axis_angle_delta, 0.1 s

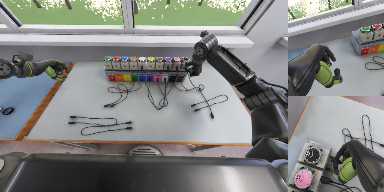R 581 -252 141, 40 44 -81, -5 -87 -50, 1, tips 18 34 106, 19 57 107, 6 45 62, -10 43 56, -22 42 51. L 467 419 191, 15 -40 -90, -98 -18 -8, 12, tips 17 -27 106, 17 -66 108, 6 -43 74, -10 -40 66, -22 -39 59. Base. Head 1 56. Camera 94 3 557, 56 1 -83, 2 -100 0

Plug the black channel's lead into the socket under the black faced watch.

right position: 0.4 0.0 0.0; rotation: -0.02 -0.91 -0.42 0.1; gripper: 0.0; thumb: 0.1 0.7 -0.3; index: 0.1 -0.7 -0.3; middle: 0.0 0.0 0.0; ring: 0.0 0.0 0.0; little: 0.1 -0.1 0.1
left position: 0.0 0.0 0.0; gripper: 1.3; thumb: -0.1 0.0 0.0; index: 0.0 0.1 0.0; middle: 0.0 0.0 0.0; ring: 0.0 0.0 0.0; little: 0.0 0.0 0.0
base: 0.0 0.0 0.0
